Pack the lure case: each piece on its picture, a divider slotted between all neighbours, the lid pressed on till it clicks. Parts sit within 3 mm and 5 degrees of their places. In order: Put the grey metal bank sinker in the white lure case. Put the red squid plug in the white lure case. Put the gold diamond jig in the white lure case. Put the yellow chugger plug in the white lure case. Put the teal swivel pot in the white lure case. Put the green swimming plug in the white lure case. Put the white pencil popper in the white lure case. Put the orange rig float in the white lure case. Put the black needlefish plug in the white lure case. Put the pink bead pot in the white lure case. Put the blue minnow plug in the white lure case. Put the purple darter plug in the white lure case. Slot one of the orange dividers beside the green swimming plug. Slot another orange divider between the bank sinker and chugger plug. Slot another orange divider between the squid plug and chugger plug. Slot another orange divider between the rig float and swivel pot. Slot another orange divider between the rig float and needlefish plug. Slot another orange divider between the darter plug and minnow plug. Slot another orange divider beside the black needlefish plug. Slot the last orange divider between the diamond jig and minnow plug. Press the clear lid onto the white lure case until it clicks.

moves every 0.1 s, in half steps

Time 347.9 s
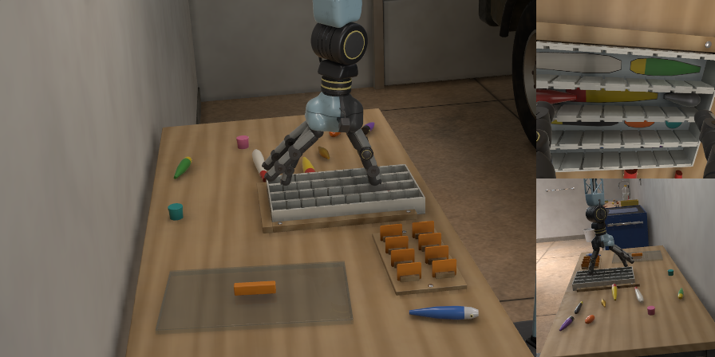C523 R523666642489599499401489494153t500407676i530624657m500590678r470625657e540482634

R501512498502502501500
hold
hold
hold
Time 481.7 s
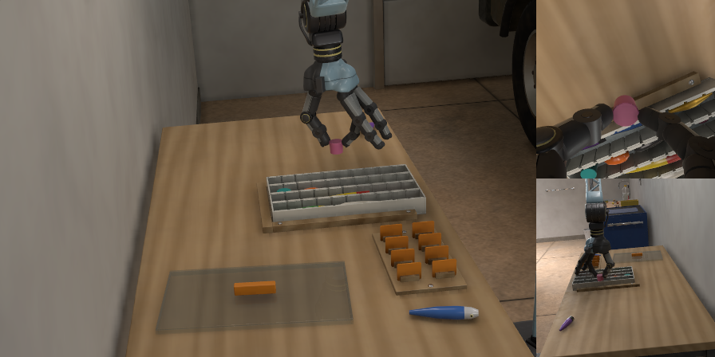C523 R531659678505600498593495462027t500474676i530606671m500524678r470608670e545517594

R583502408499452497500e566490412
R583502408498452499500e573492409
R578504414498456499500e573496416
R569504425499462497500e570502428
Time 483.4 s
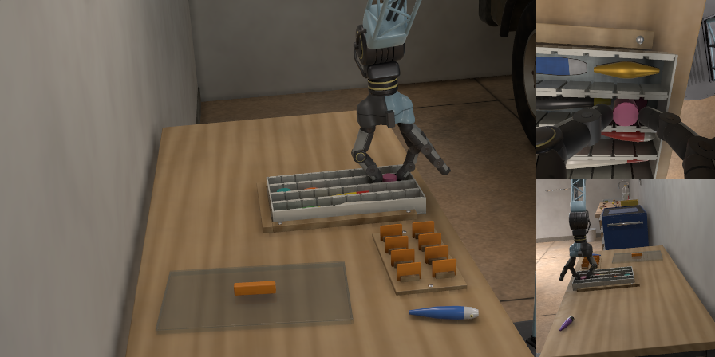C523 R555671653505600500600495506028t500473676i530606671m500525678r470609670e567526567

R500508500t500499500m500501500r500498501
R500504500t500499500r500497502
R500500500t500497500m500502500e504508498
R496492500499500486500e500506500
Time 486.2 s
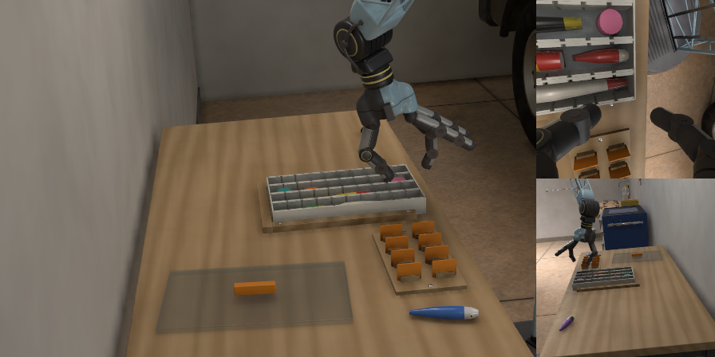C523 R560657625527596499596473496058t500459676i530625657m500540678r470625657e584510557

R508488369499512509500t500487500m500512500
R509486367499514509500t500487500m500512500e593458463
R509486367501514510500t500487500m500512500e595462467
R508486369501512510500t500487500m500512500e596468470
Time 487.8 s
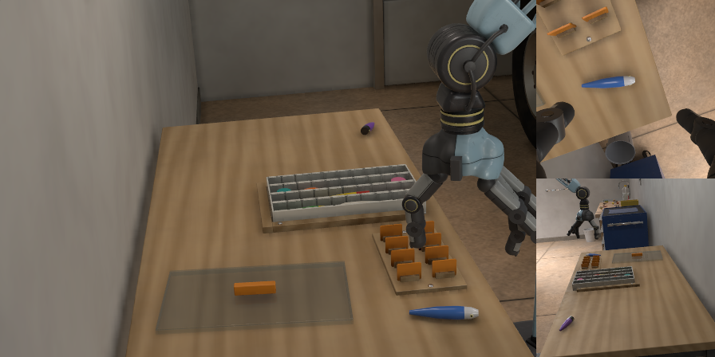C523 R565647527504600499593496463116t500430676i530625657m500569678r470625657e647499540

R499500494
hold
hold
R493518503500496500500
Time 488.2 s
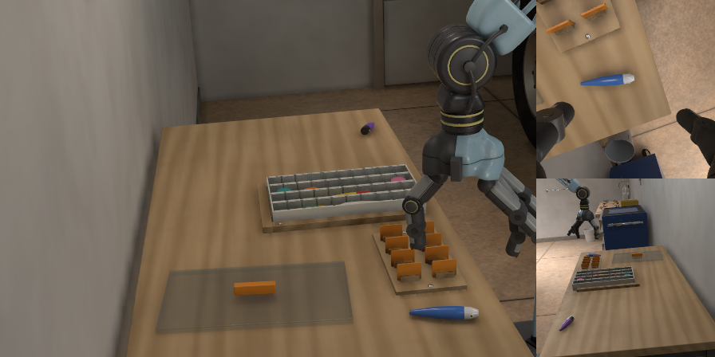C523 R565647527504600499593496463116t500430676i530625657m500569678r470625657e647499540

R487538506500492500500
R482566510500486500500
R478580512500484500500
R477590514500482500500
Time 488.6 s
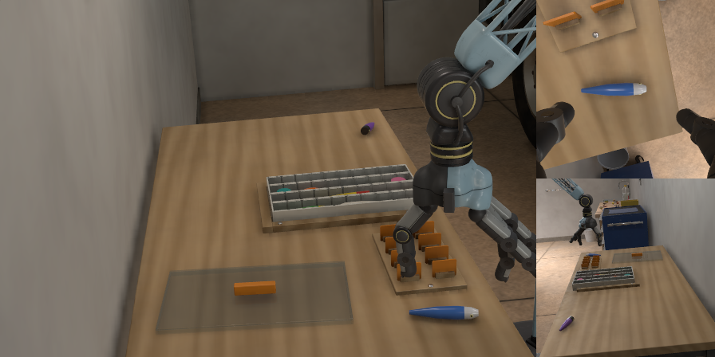C523 R561661529504600500596496473116t500430676i530625657m500569678r470625657e641508539

R477586511499484502500e463570491
R486570508499488502500
R495550504
R499532502
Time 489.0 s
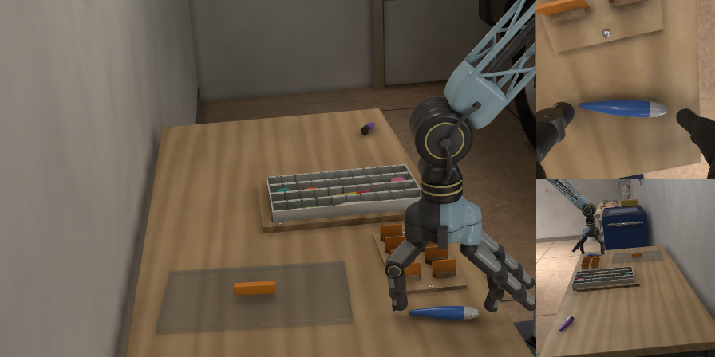C523 R559675530504600500598496480116t500430676i530625657m500569678r470625657e635520537

R499524502t500502500m500499500
R499516502t500501500m500500499
R500508500t500504500i500498502m500495500r500498502
R502506501t500507501i500494505m500489501r500494505
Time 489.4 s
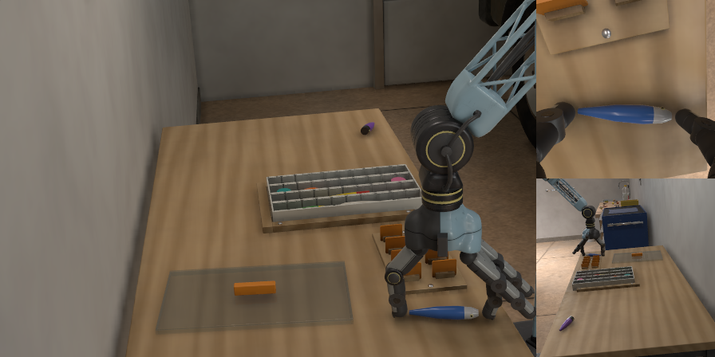C523 R558677530502600500598498480112t500431676i530624658m500566678r470624658e634523537

Rt500512501i500493506m500483501r500493506
Rt500513501i500493506m500485501r500493506
Rt500500499i500505496m500507499r500505496
R502504501i500506495m500501499
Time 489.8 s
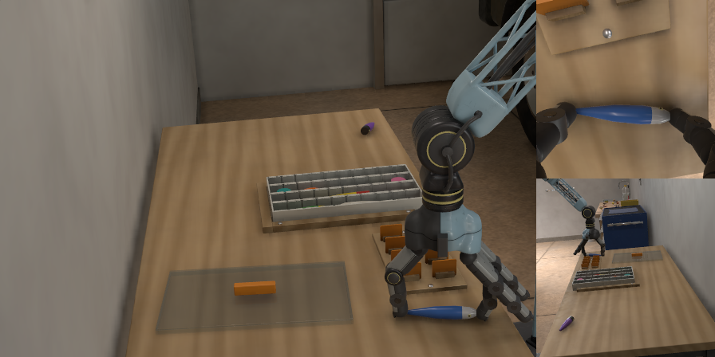C523 R558678530502600500598498480105t500432676i530621660m500561679r470621661e635523537

R496500502t500501500i500503497m500496499r500503497
R493496503t500502501i500498501r500499501
Rt500504501i500497503m500494500r500497502
Rt500505500i500494505r500499501
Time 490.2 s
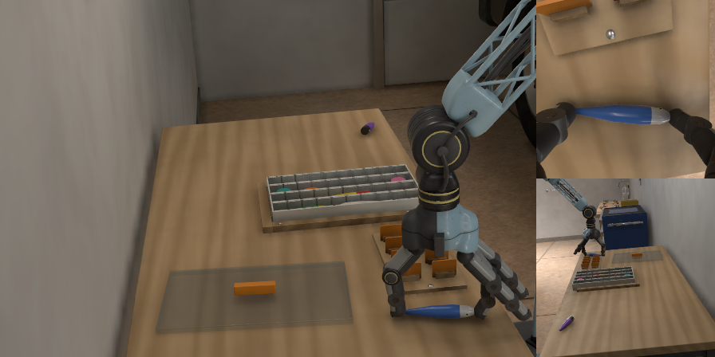C523 R557677531503600500598497480103t500432676i530621661m500558678r470619662e634523537

Rt500505500i500493505
R499498502t500504500i500496503m500495500r500497502
Ri500497502r500499501
R499496502
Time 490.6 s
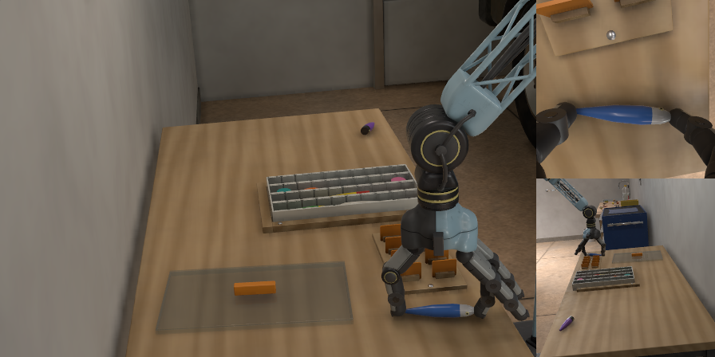C523 R557677531503600500598497480102t500433676i530615665m500559678r470618663e633522537

R500488500i500498501r500498501
R499478502r500499500
R498458508
R494442522r500497502
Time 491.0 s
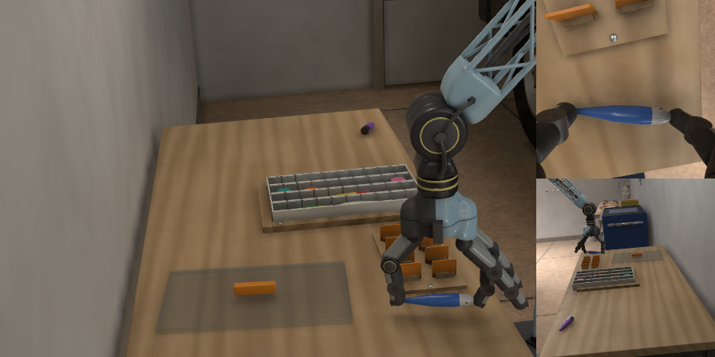C523 R557671532503600499598497480102t500433676i530613666m500559678r470617663e634519538

R488434549499498497500
R483440581499496497500
R476456607499494497500e466456514
R474474623501492498500e453470516
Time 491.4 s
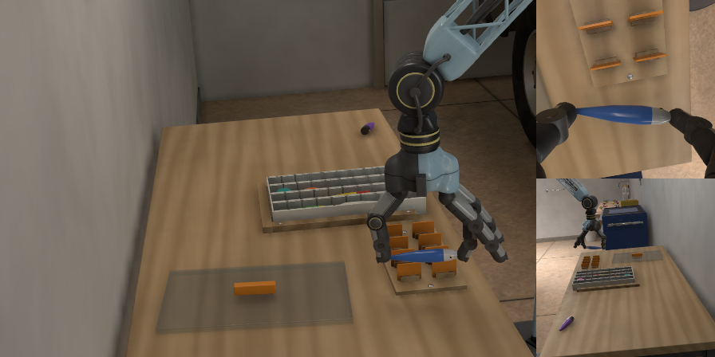C523 R553660550504600499598495483102t500433676i530613666m500559678r470613666e630507540

R473490629502492497500e438484516
R471496628500492496500e430492518
R471500628500494496500e427500519
R473500629501494498500
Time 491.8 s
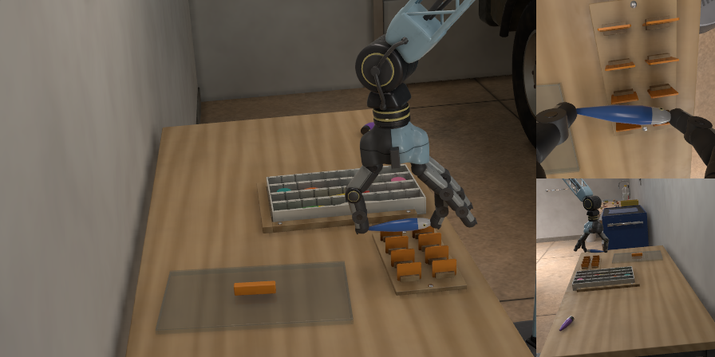C523 R548659576507600499599493488102t500433676i530613666m500559678r470613666e616504544

R473500629501492498500
R473500629501492498500
R473500629502494497500e420516531
R474500627502494497500e422522532
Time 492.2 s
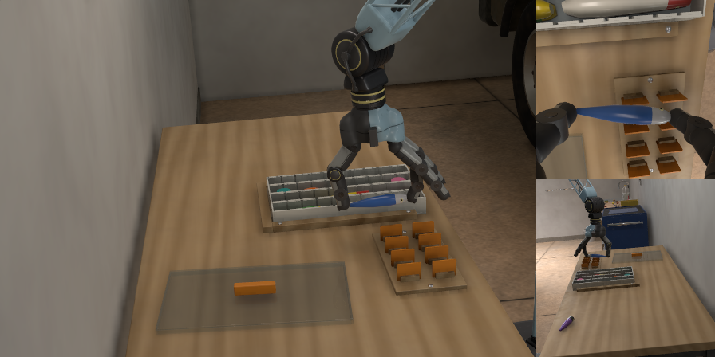C523 R542659602508600499599492494102t500433676i530613666m500559678r470613666e599505550

R474500627499492497500e420524535
R471498628499492497500
R473500629501494498500
R471500628501494498500e413528554
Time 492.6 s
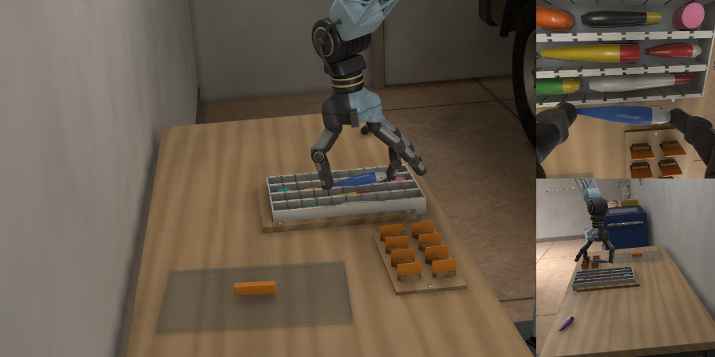C523 R536659629510600500600490499102t500433676i530613666m500559678r470613666e581510559

R472502626501494498500e416534556
R472506626502494497500e417538562
R473512620501494498500e420536566
R476514607501494498500e432540561
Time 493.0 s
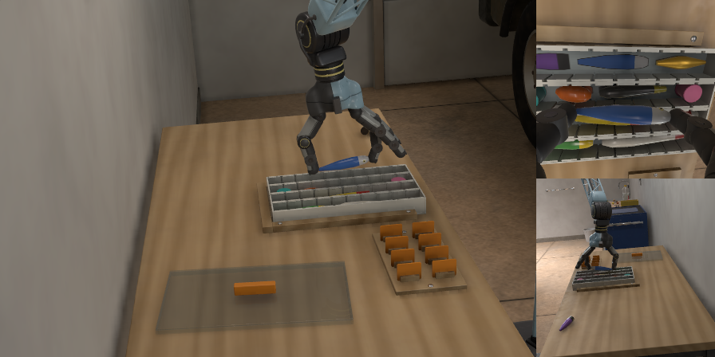C523 R531661654512599500599488504102t500433676i530613666m500559678r470613666e563517572

R482512578501494498500
R491510549
R496502521
hold
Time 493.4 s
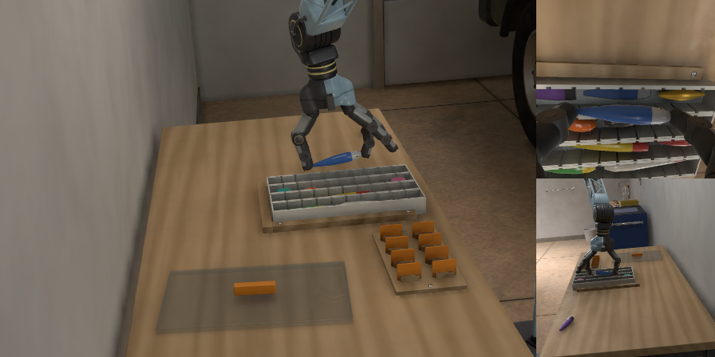C523 R529663663513599501599487506102t500433676i530613666m500559678r470613666e556522579

hold
hold
hold
hold
R507516500
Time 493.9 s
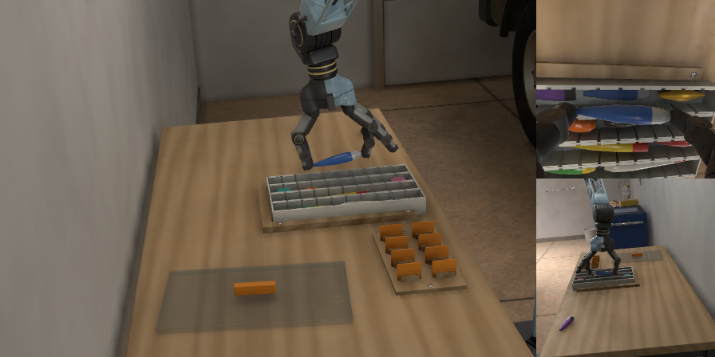C523 R529663663512599501599488506102t500433676i530613666m500559678r470613666e556522579

R513534501499498497500
R515542502
R511540502
R506534499
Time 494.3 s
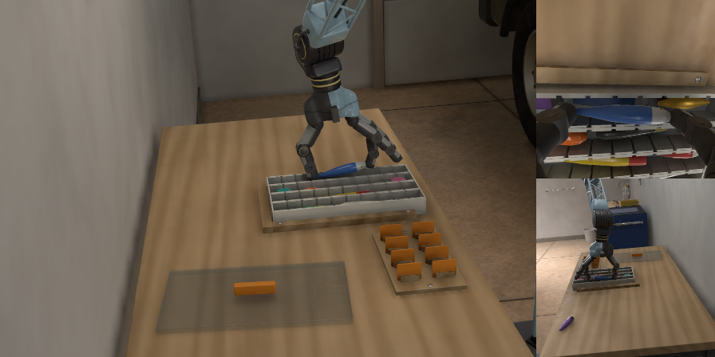C523 R531670663514599501599486507102t500433676i530613666m500559678r470613666e554527580

R503528499
R499518502
R499510502
R500504500
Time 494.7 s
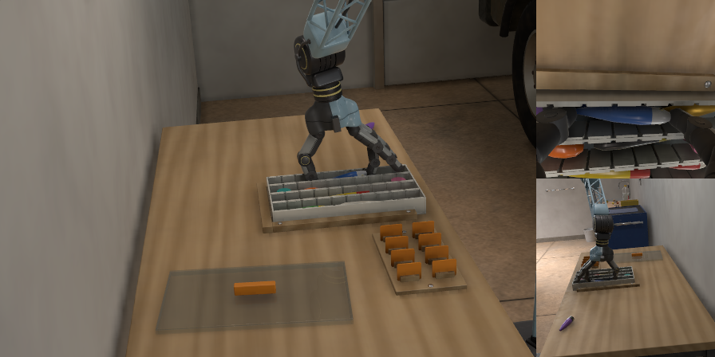C523 R531674664514599501599486507102t500433676i530613666m500559678r470613666e554531581

hold
hold
R501500498t500502500m500497500
R501498498t500500501m500499500
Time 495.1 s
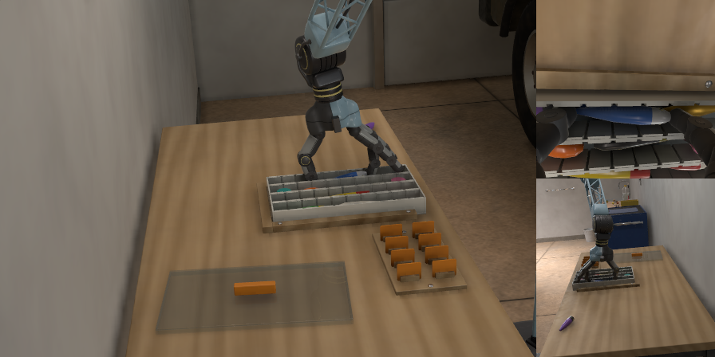C523 R532674663513599501599487507103t500433676i530613666m500559678r470613666e554530581

Rt500499500m500501500
hold
R499498502t500499500m500502500
hold
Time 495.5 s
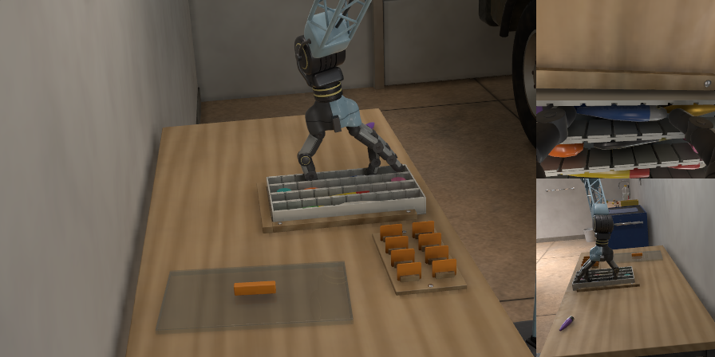C523 R531674663514599501599486507105t500432676i530613666m500560678r470613666e554530581

Rt500497500i500503498m500506500r500503498
Rt500499500i500507495r500507495
Rt500501500i500509493r500509493
R500496500i500508494r500508494
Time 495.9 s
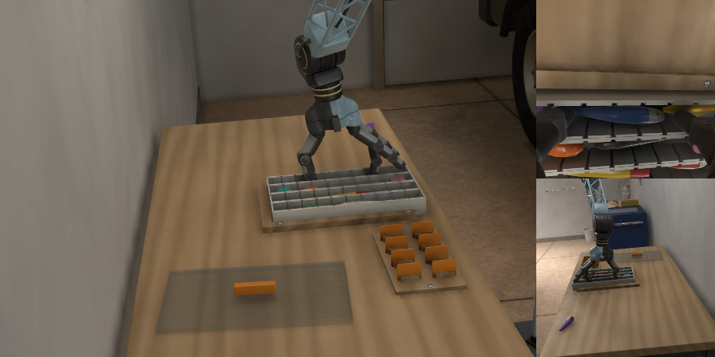C523 R531674663514599501599486507111t500431676i530620661m500565678r470620661e554530581

R500486500i500505496r500505495e506498494
R501468498i500503498r500503497e510482487
R500448496502500501500i500501499
R499436490507500504500
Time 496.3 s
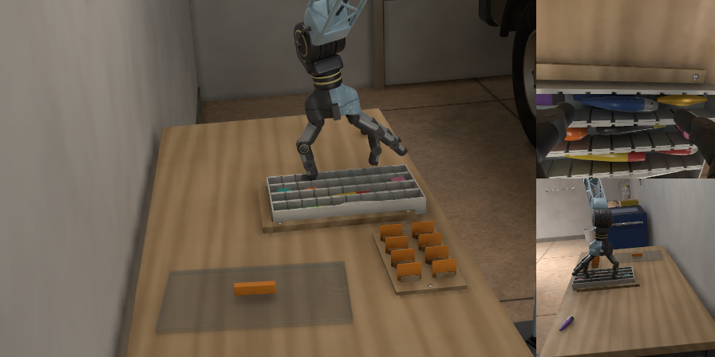C523 R531666663513599502599487507110t500432676i530624657m500565678r470624657e556526579

R504448482516500508500
R505464468525498513500
R507490458533498515500
R506506459533498518500
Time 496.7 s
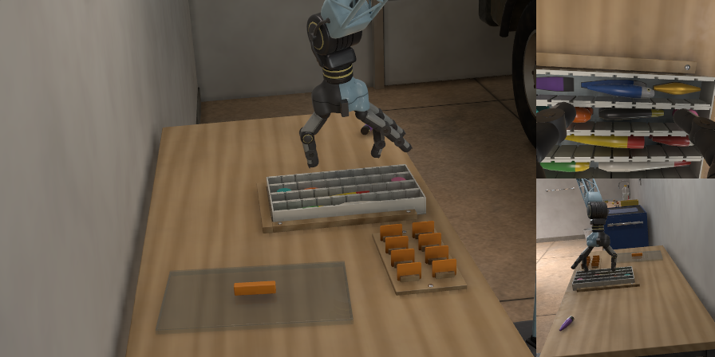C523 R532660656504598520600495506111t500432676i530624657m500565678r470624657e571522564

R503514472527498514500e590534431
R503512483516498508500e558530458
hold
R500500500502500501500
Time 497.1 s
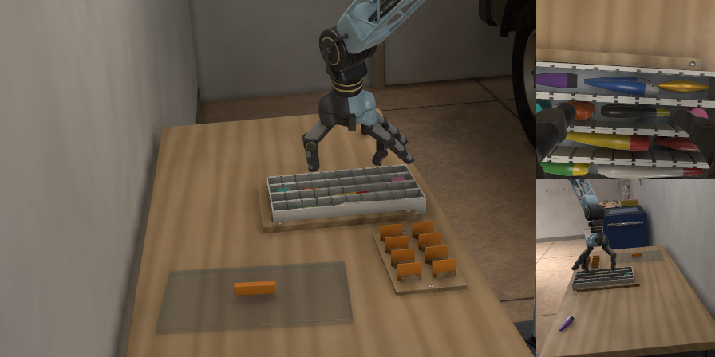C523 R532662654498596529600500506111t500432676i530624657m500565678r470624657e584527555

hold
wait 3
R500502500
R501502498
hold
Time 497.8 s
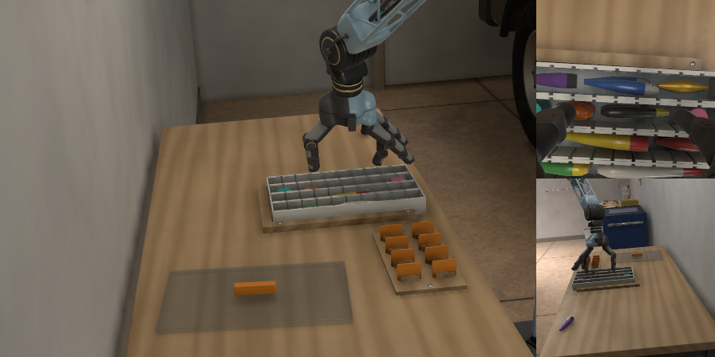C523 R533662654498596529600500506111t500432676i530624657m500565678r470624657e584527555

hold
hold
R501496510500512500500t500503500m500497500
R504492521497528501500t500506500m500493500
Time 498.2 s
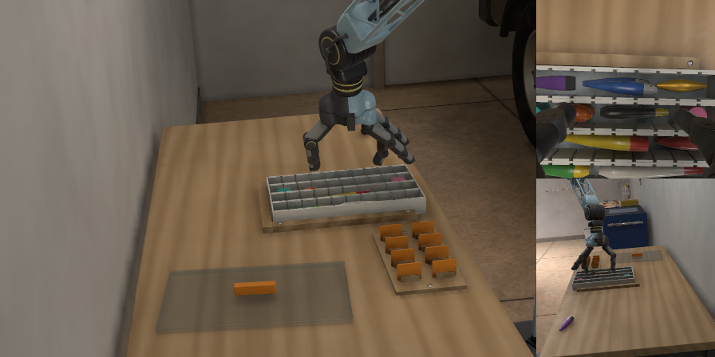C523 R533662655500596529600500501108t500433676i530624657m500564678r470624657e583527555

R505488541496554502500t500510500m500490500
R508484556496574502500t500509500m500495500e432484550
R510484567495590504500m500495500e423492561
R513486571495596504500t500498500i500498502m500496500r500498502e417494571
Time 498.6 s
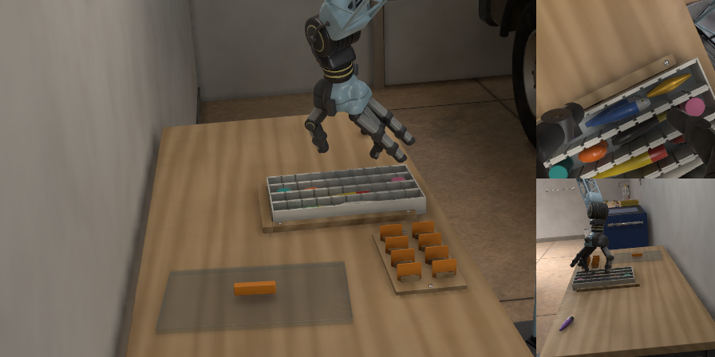C523 R535659666512597523586502448092t500441676i530624657m500556678r470624657e571524564

R514488577497602505500t500496500i500501500m500498500r500501500e416498580
R515486579499606506500t500499500m500499500e416492587
R518488581499608506500t500499500m500499500e417498597
R515486582500608507500t500503500i500499501m500495500r500497502e421496602
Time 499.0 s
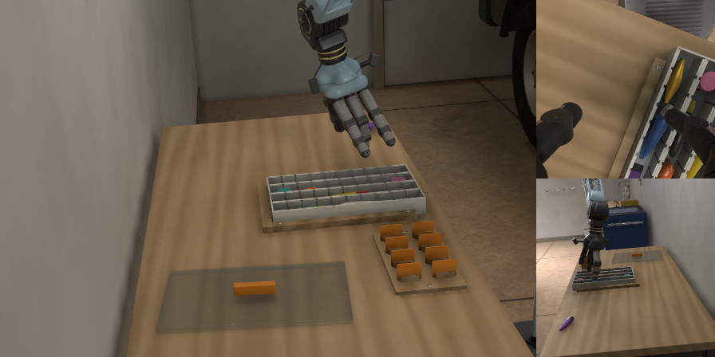C523 R539656682519598509526503404093t500439676i530624658m500554678r470625657e553522582

R517488583501608506500i500501499m500500501r500499500e428498601
R518488581503608507500i500501499m500498500e435494601
R519490580506610506500t500503500m500502500r500502498e444494599
R519488580506610506500e450494601
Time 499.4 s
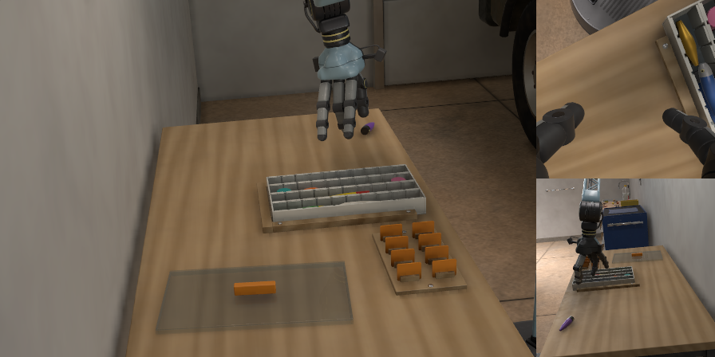C523 R542654698517598497450506414088t500442676i530623658m500553678r470624657e540521602

R519488580507608504500r500501500e456494598
R518488581508608502500e462492596
R517488579507608500500i500502498e467494595
R517488579507608500500e472492591
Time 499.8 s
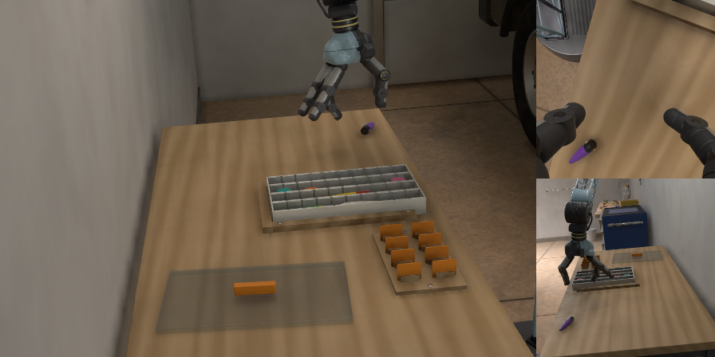C523 R546652715510599490403508475088t500443676i530623658m500554678r470625657e531520622

R517488576507606500500e477492582
R518488574507602497500e481492580
R517490572505598496500e484492575
R516490569505596496500e488494573
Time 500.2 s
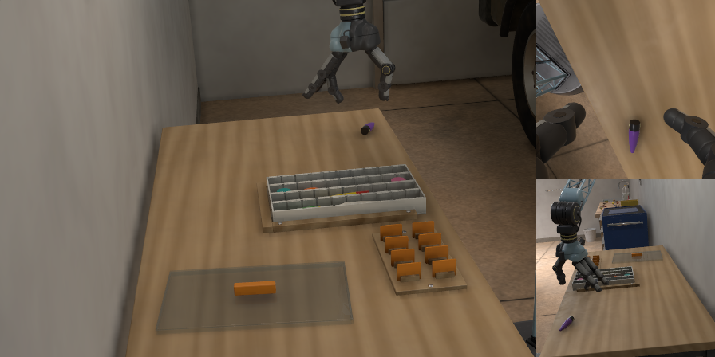C523 R549650730505599489412509546088t500443676i530623659m500554678r470625657e527518640

R516490569506596494500e492496570
R515488568504596493500e494496574
R515490568501594494500e495498570
R516490566501592494500e498500569
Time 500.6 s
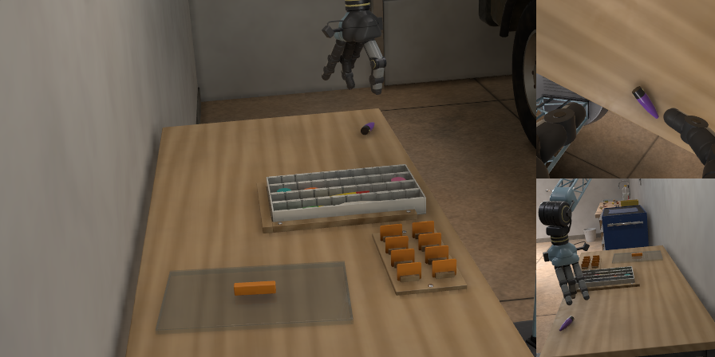C523 R552648744502599489462511592088t500443676i530623659m500554678r470625657e526518655

R515490563500590496500e500498566
R510490548500570496500
R508494533499544497500
R502498515501522498500
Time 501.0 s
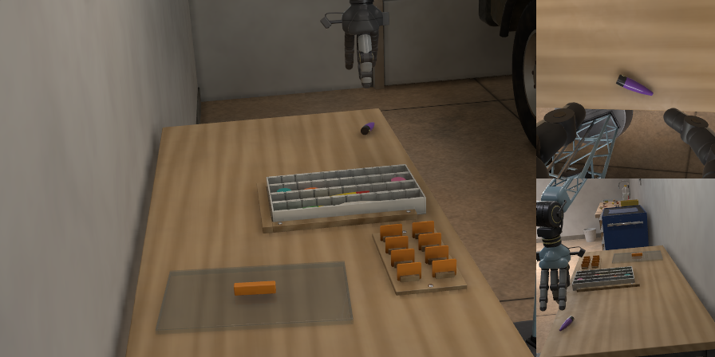C523 R554646754499599488505512599088t500443676i530623659m500554678r470625657e526517666

hold
hold
hold
R504516500501506503500
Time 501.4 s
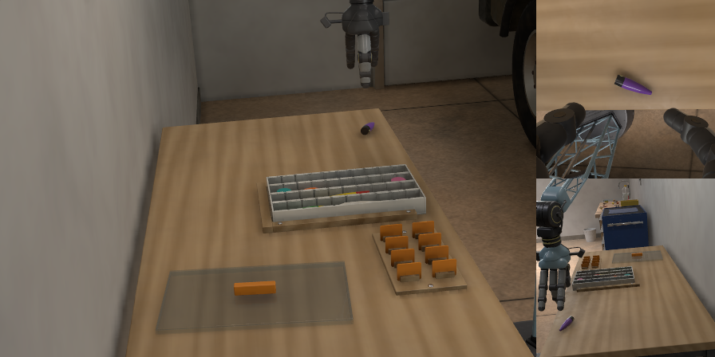C523 R554646754499599489507511599088t500443676i530623659m500554678r470625657e526517666

R506538501500516504500
R508564502500526507500
R508582502502534508500e498546534
R509590501504536509500e499556532
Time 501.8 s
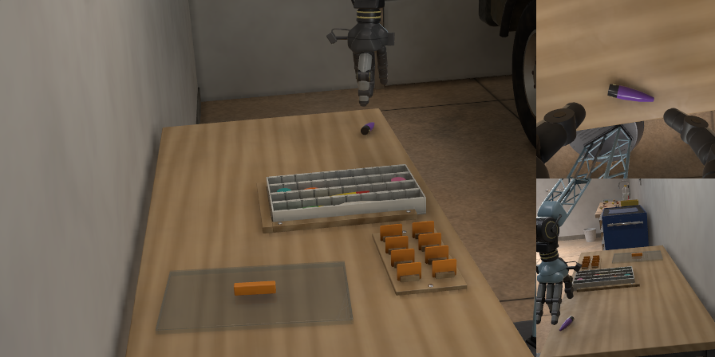C523 R556660754493599490526512596088t500443676i530623659m500554678r470625657e526523672

R509588501504532509500e500552531
R507570500503522507500e501544522
R504548500502512504500e500534512
R501532498
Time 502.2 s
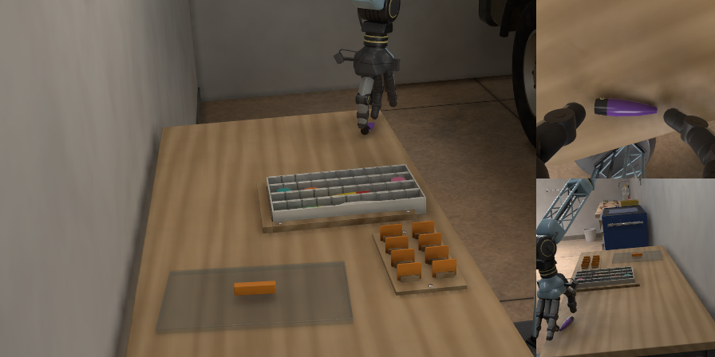C523 R557674754488599492539512591088t500443676i530623659m500554678r470625657e526533677

R501524498t500502500i500502498m500498500
R500514500t500501500
R500510500t500504500i500501499m500493500r500499501
Rt500508500i500498502m500488500r500495504
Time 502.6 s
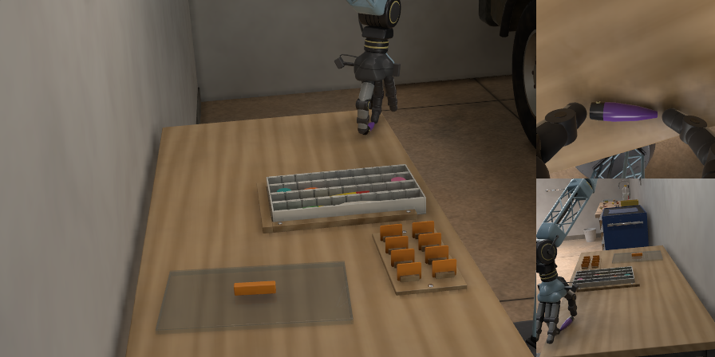C523 R557676755488599493539511592084t500445676i530622660m500552678r470624658e526535678

Rt500511500i500494505m500483499r500491507
Rt500501500i500504496m500502500r500502498
R501504498t500498500i500505496m500507501
Rt500497500i500505496m500508501r500506495
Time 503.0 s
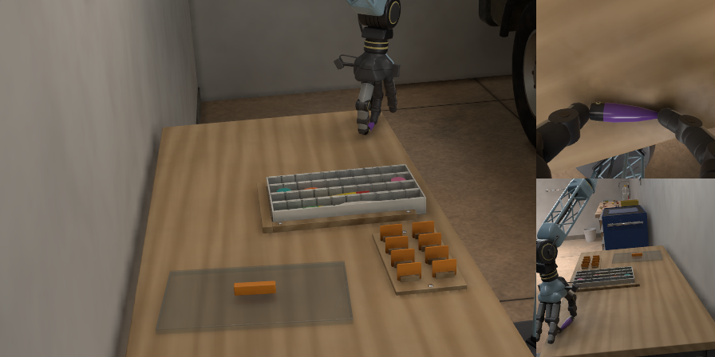C523 R556676754487599493539511592076t500447676i530622660m500547677r470624658e526536677

R501502498t500499500i500505496
R503498499t500498500m500509501
R503496499t500499500m500510501
Rm500509500
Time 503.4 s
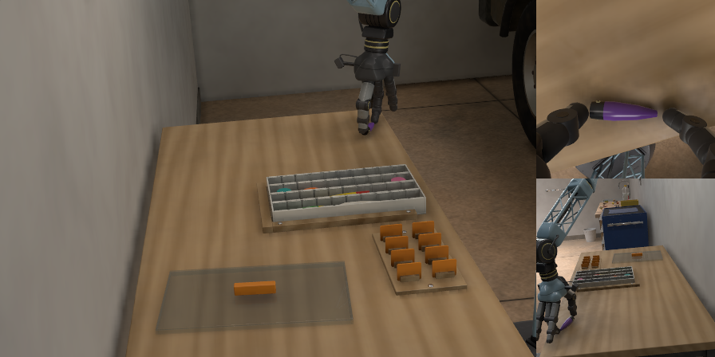C523 R557676754487599493539511592085t500446676i530625657m500554679r470624657e526535677

R500500500t500503500m500498500
R500502500t500505500m500494500
R500504500m500490500
Rt500505500m500495500
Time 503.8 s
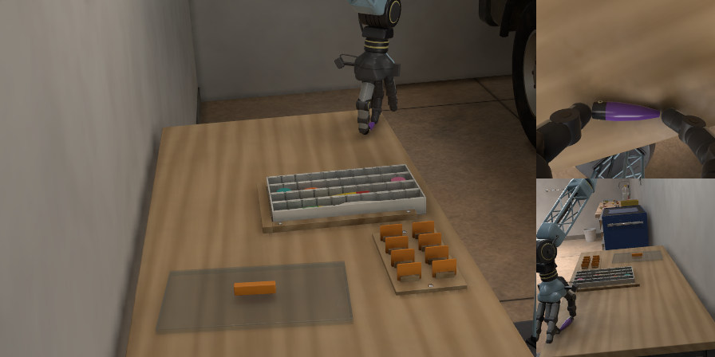C523 R557676755488599493539511592078t500450676i530625657m500550678r470624657e526535678

R499502497m500495500
Rt500501500m500499500
Rt500503500i500497503m500494500r500497503
R500500500i500493506m500493499r500493506
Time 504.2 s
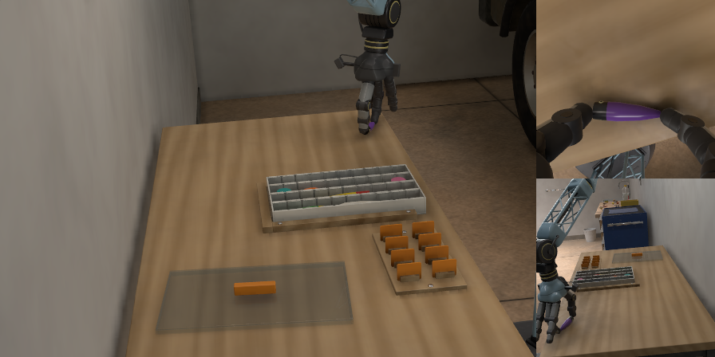C523 R557676754488599493539511592075t500451676i530624658m500549678r470623658e526535677

R500498500t500504499i500493506r500493506
R500490500i500493505m500493499r500493505
R501478498500498500500t500505500i500494505m500494500r500494505
R497460493500496500500t500505500i500493505m500494500r500493505
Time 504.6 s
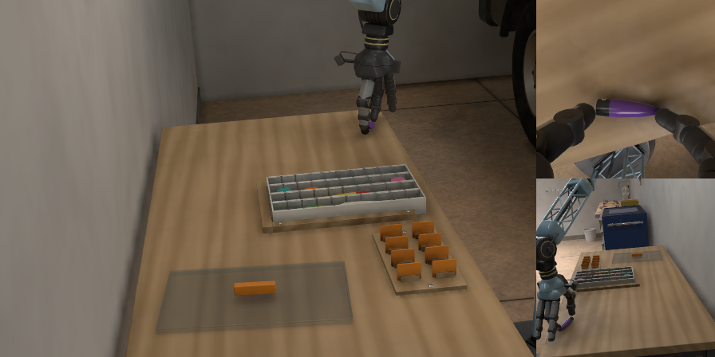C523 R557673754488599493538511592065t500455676i530615665m500543677r470615665e526533677

R490448482500488500500t500499501i500509493m500501501r500509492e497462467
R476438459501474498500i500509492r500509492e497462437
R476454455501472498500t500497500i500509492r500511491
R485478472i500505496
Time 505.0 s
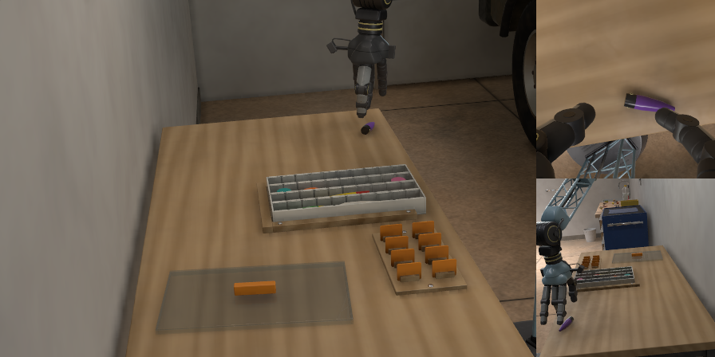C523 R553663747489599492524510597068t500453676i530619662m500544678r470624658e525526667

R498498496500496500500i500505496
hold
R500500500i500503497
hold
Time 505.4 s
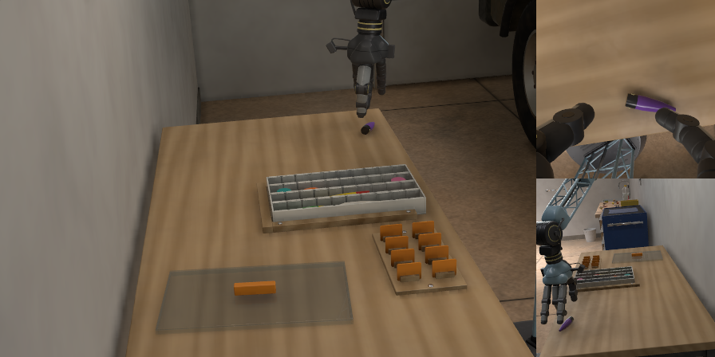C523 R553663747489599492523510597069t500453676i530624658m500544678r470625657e525525666

R502492504500502500500t500497500m500503500
R505480510500506500500t500494500m500507500
R510458518500512500500t500491500m500510500
R517432527499518502500e508450521
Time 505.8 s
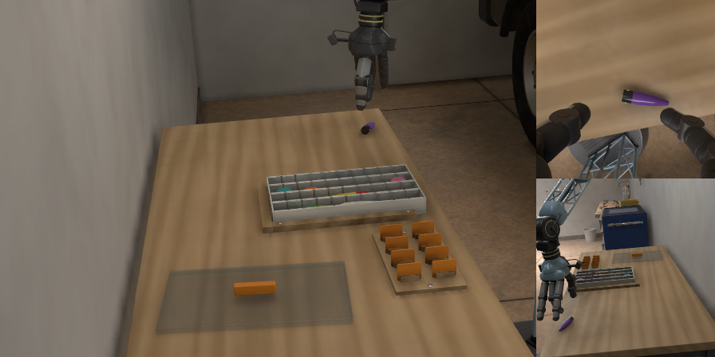C523 R554657749489599493529510595082t500447676i530624657m500552678r470625657e525522668

R518426532497520501500e508448521
R512440526497516501500
R508462514498510499500
R504484505
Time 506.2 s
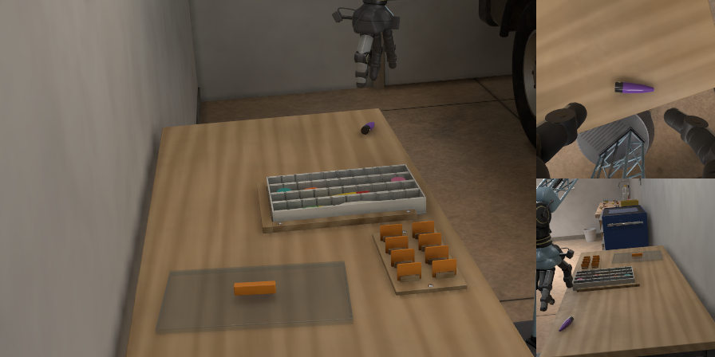C523 R557646754487599493538512592087t500444676i530624657m500554678r470625657e527513671

hold
hold
hold
R502518501
